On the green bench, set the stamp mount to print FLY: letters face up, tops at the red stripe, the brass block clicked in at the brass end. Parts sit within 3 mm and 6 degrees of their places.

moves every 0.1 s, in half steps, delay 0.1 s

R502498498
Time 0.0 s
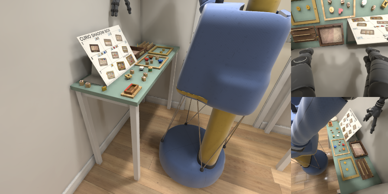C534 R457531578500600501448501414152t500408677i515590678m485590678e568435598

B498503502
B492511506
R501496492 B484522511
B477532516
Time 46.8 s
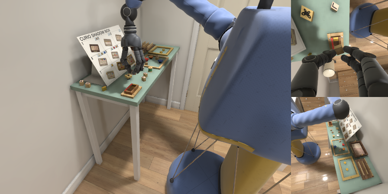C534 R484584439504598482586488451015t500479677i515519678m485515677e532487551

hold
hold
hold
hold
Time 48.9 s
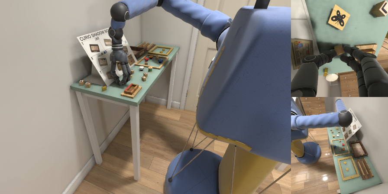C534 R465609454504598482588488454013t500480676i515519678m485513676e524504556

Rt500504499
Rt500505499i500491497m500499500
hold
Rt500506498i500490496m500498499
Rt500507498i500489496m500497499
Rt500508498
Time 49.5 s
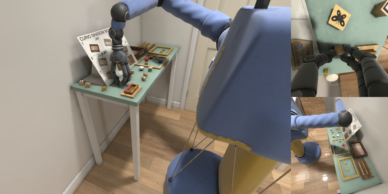C534 R465609454504598482588488454012t500481676i515520678m485512676e524504556

Rt500506498i500491497
R502502496t500502499i500497499m500501500
R502498496t500499500i500501500m500503500
Rt500497500i500502500m500504501
R502496498t500496500i500503500m500505501
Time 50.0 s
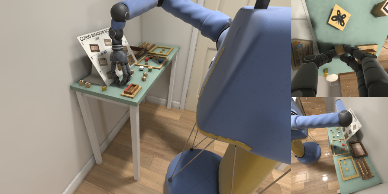C534 R465609454504598482588488454014t500480676i515521678m485513676e524504556

R502482498t500495500i500503499m500505500
R500464498500498500500i500503500m500504500e508476496
R500440496504496500500t500495500i500504500m500509501
R502428494508492500500m500509501e508426470
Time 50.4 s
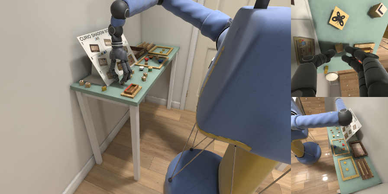C534 R465604454504598482588488455023t500475676i515524678m485518676e525501556

R502440494518484500500t500496500m500508501e497400438
R502458494528476500500e477404414
R500472492536472500500m500502501e461420400
R500486492540468496500e447430381
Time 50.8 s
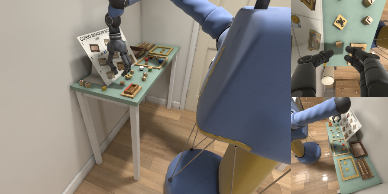C534 R465592454505600502595496469033t500471676i515527678m485527678e521478538

R500496492544464492500
R500500492546462492500
R502502492544466490500
R502502492540468486500e461458350
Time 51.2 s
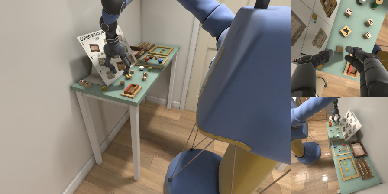C534 R465592454506594534600496494034t500471676i515527678m485527678e510466509

R502502492538470486500e476452338
R502508492538472484500e478462334
R502520494536474482500e474484338
R500530496534478484500e473502346
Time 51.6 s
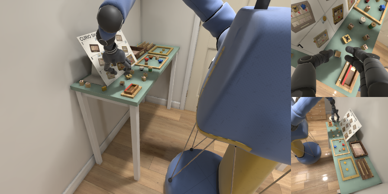C534 R465593454507582557598485510034t500471676i515527678m485527678e506459483

R502534496524484490500e483506378
R502534496512492494500e493504412
R502520498e498502454
Re498502488
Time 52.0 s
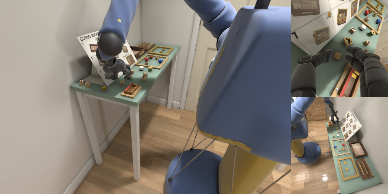C534 R465600454507572569595475516034t500471676i515527678m485527678e503459454

hold
R502498498500498500500
hold
R502498498500500500500
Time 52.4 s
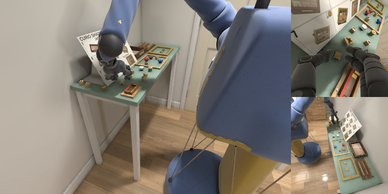C534 R465600454506572569595475517034t500471676i515527678m485527678e503459454

hold
hold
R500504498500504500500i500499500m500499500e496506492
R500510498500508500500t500503499i500497499m500496499e496508482
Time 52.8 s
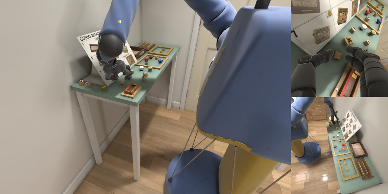C534 R465601454507572569596475516034t500471676i515527678m485527678e503459453

R500516498500510500500t500500501i500499500m500499500e494508478
R500520498500508500500t500503499i500498499m500497499e492510478
R500522498t500501501i500499501m500499501e490516488
R502522500t500501500i500499500m500498500e486520496
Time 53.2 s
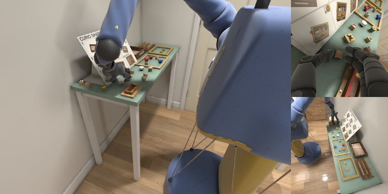C534 R465606453511572569596475511029t500473676i515525677m485524678e502461449

R502520500t500503499i500497499m500497499e488516500
R502514500t500501500i500499500m500499500
R502506498m500501500
Rt500502502i500497501m500496501
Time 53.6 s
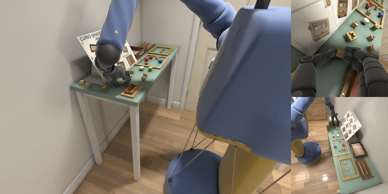C534 R465608454511572569596476510025t500475675i515524677m485523678e500462449

Rt500502501i500496500
Rt500503501i500495500m500495500
Rt500504501i500495500m500496500
Rt500501500m500499499
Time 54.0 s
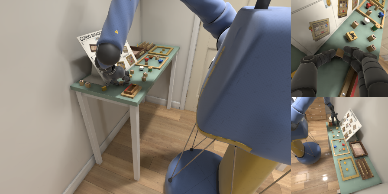C534 R464608454510572569597476511020t500477676i515520678m485520678e501462449

Rt500501500i500499500m500497499
R506506500t500504498i500498499m500494498
Rt500506498i500497498m500492498
Rm500493498
Rt500506498i500497499m500492498
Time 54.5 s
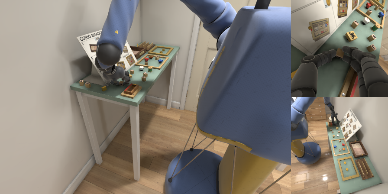C534 R465608454510572569596476511016t500479676i515516677m485519678e500462449

Rm500493498
hold
hold
R504494498
R504484498498500500500
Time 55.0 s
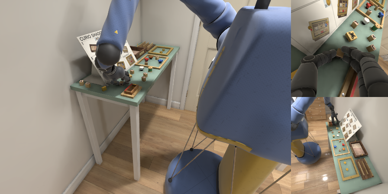C534 R465608454511572569596475511014t500480675i515514676m485519678e501462449

R502482502492500500500t500504499i500501500
R502486504482500500500t500502500i500503501m500494498
R500490506470500502500t500501500m500495498e527466590
R500492506462500502500e537464620
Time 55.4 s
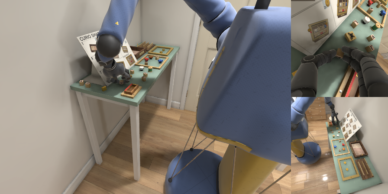C534 R465606454511580559596477514016t500479676i515515677m485519678e505457461

R502492506458498502500t500503499e537478648
R502492508456498502500t500504499i500499500m500495499e538494662
R502492508456498502500t500505499m500494499e542504664
R500494508454498504500t500505498m500493498e546518662
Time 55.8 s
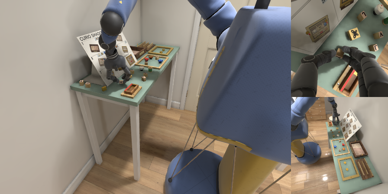C534 R465605455509593535596483521016t500479676i515516677m485519678e511454484

R500494508454498504500t500506498i500498499m500492497
R502494508454500502500
R502496508454498502500
R500498508454498504500t500506498i500498500m500491497
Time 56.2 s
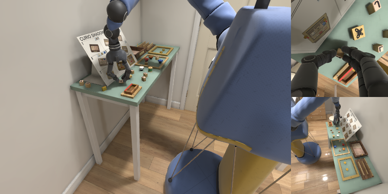C534 R465605456507600503596492526014t500480676i515514676m485519679e522458518

R500496508454498504500e563568639
R502496508456498504500e561572625
R502498506460498504500e555574607
R500504504472500504500
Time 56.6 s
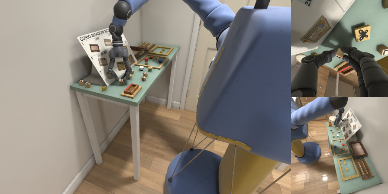C534 R465605457504594468596505528013t500480676i515513676m485519679e537475551

R500510502484500502500
R502512496t500505498i500501500
R502512498498500500500t500502500i500503501m500493498
Rm500494498
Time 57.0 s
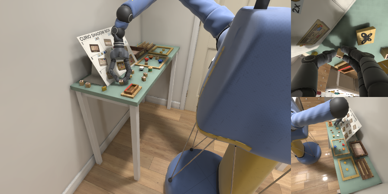C534 R465607457504592461596508528014t500480676i515513676m485519679e539480556

Ri500503501
R500498498
hold
hold
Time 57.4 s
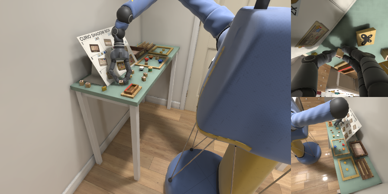C534 R465608458504592461596508528016t500479677i515516677m485519678e540481557

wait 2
Rt500502499m500496499
Rt500501500m500499500
Rt500499500i500501500m500501500
Rt500498500i500502500m500502500
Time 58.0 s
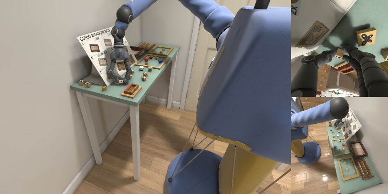C534 R465608457504592461596508528017t500478677i515516677m485519679e539481557

Rt500496500i500504500m500503500
Rt500496500i500505500m500504500
Ri500505500m500504500
Rt500499500i500504501
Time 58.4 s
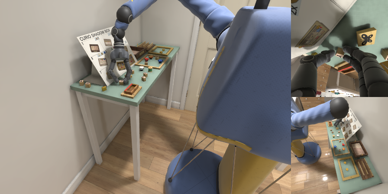C534 R465608457504592461596508528025t500474677i515521677m485523679e539481557

R502496498i500503501
R502482496
R502464496t500497500i500505500m500503499
R502446496502504498500e518470494
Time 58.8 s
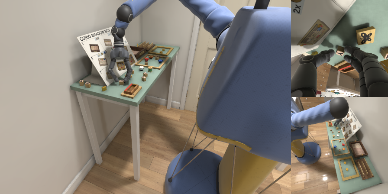C534 R465604457504592461596508528028t500473677i515524678m485525679e541479557

R502436496506510496500
R500442490518526492500
R500456484528542488500
R500476480534556486500
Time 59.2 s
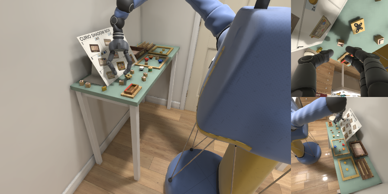C534 R465593456502596471600501510034t500471677i515527678m485527678e541469549

R502494478538564488500e453448412
R502514482536562492500e445460409
R502528484532552496500e443478421
R502534490520534498500e454500450
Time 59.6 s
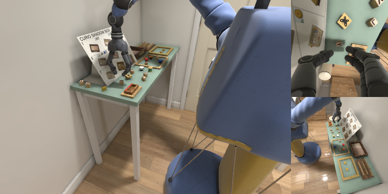C534 R465595454500600496594498465034t500471677i515527678m485527678e531460531

R502530494510516500500
R502516498
R502504498
R502498496
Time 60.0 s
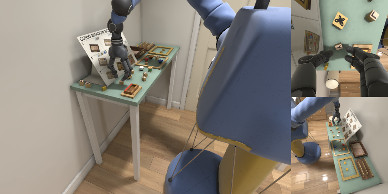C534 R465600453500600500591500458034t500471677i515527678m485527678e527461528

hold
hold
hold
R498506500
R496516504t500503500i500497500m500497500
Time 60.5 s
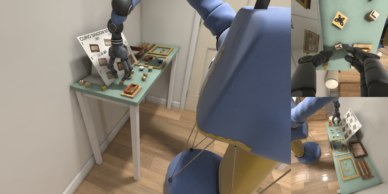C534 R465600453500600500591500458034t500471677i515527678m485527678e527462528

R496524504t500504499i500498500m500498500
R496528502t500503500i500498500m500497500
R498524498t500503499i500498500
R502516496t500500501i500499500m500499500
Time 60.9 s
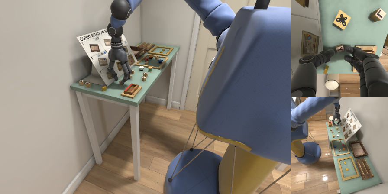C534 R464605454500600500591500458029t500474676i515525678m485525678e524465529

R502506498t500499500
R502500498t500499500
hold
Rt500505500i500496500m500497500
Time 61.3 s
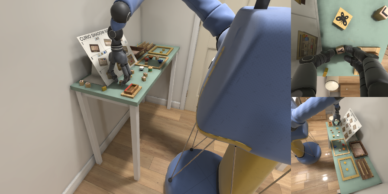C534 R464607454500600500591500458028t500474677i515524678m485524678e523466529

R500498498i500495500m500496500
Rt500505500m500496500
Rt500505500i500495500m500496500
Rt500501500i500499500m500496500
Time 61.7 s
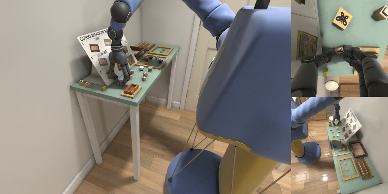C534 R464607454500600500591500458020t500478677i515521678m485521678e523466529

Rt500503499i500498499m500499500
Rt500505498i500496498m500498499
Rt500508497i500494498m500497499
hold
